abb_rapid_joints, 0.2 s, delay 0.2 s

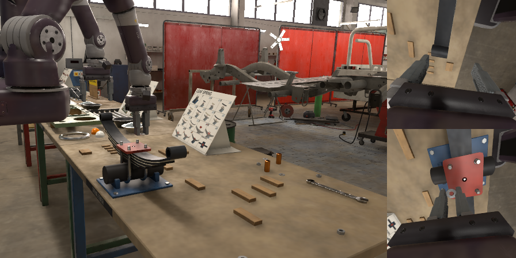R joints -31 32 33 88 -1 27 -57, 402 15 180, 1 -1 -100, -100 1 -1, 21. L joints 22 2 41 109 0 29 68, 338 302 265, 0 0 -100, -100 1 0, 94. Torso joints 856. Base. Camera -48 -1035 425, 52 83 -20, 85 -53 2
T_ROB_R: MoveAbsJ [-31.1,31.7,33.4,87.8,-1.1,26.8,-57.2], vmax, fine, tool0;
T_ROB_R: g_MoveTo 20.9;
T_ROB_L: MoveAbsJ [22.1,2.1,40.7,108.7,0.0,28.6,67.6], vmax, fine, tool0;
T_ROB_L: g_MoveTo 94.0;
Set_torso [855.5];
Set_base [0.0,0.0,0.0];

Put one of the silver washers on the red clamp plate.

T_ROB_R: MoveAbsJ [-35.1,35.2,32.3,84.3,-0.1,28.0,-54.1], vmax, fine, tool0;
T_ROB_R: g_MoveTo 18.5;
T_ROB_L: MoveAbsJ [22.1,2.1,40.7,108.7,0.1,28.6,67.5], vmax, fine, tool0;
Set_base [0.1,0.0,0.0];
